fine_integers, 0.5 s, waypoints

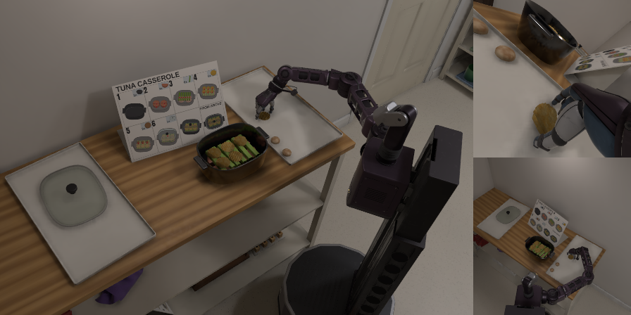R 546 -322 16, 1 1 -100, 56 83 1, 42, tips 12 2 105, 12 76 106, 5 37 62, -8 34 55, -18 33 50. Base. Camera 209 1154 1398, 19 -64 -74, -93 -35 6
54607,-32210,1584,9260,29993,219,4239,1248,163,10458,1230,7642,10559,542,3682,6213,-808,3422,5504,-1797,3284,5004,0,0,0

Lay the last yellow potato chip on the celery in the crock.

54543,-32174,1311,9259,29994,203,3669,1279,293,10425,1254,6759,10536,543,3683,6223,-811,3427,5433,-1781,3285,5015,4,4,-3
